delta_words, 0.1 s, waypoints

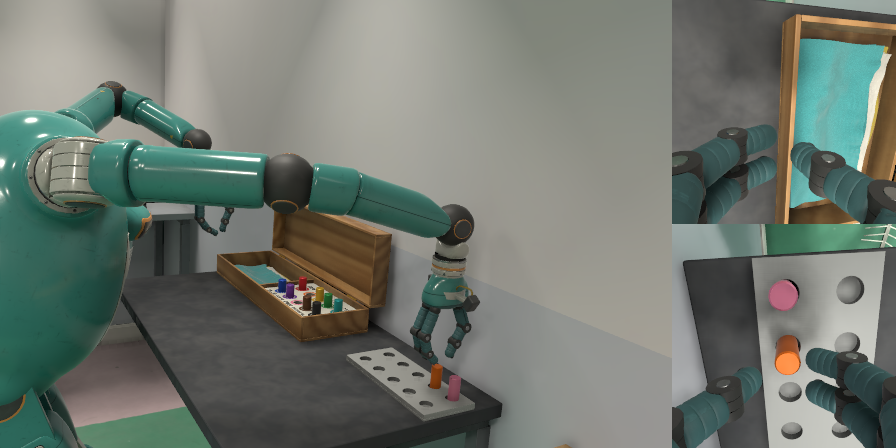R 214 428 1039, 0 100 2, -88 1 -48, 28, tips 0 -23 145, 12 22 147, -12 21 146. L -299 350 1617, 22 97 12, 85 -25 46, 8, tips 0 13 145, 12 -13 147, -12 -12 147. Base. Camera 508, 1 19 98, 100 -6 0

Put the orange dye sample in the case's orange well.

R left 1 down 7 away 1 tipaway 0 open 1t500500500i500500500m500500500 L right 0 open 1t500500500i500500500m500500500 B500500501
